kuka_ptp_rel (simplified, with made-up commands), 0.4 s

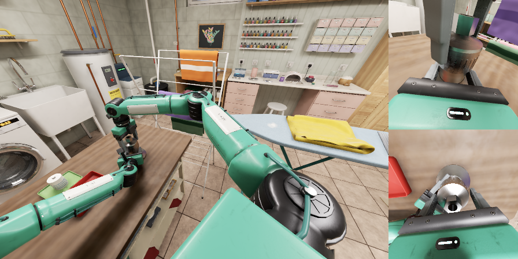R joints 94 28 -98 70 96 -85 -166, 728 -191 105, 0 1 -100, 46 -89 -1, 83. L joints 78 0 -110 75 -10 -50 -71, 733 -193 43, 87 -45 -21, -46 -89 0, 61. Torso joints 583. Base. Camera 119 -64 570, 57 -58 -58, -71 -71 0

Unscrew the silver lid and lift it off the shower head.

R: PTP_REL {A1 -0.48, A2 -0.35, A3 -0.22, A4 -0.60, A5 -0.15, A6 0.11, A7 28.64}
L: PTP_REL {A1 -0.62, A2 -0.18, A3 -0.17, A4 -0.64, A5 -0.73, A6 0.20, A7 0.45}
L: GRIP(48.4)
SET_torso({t1 6.2})
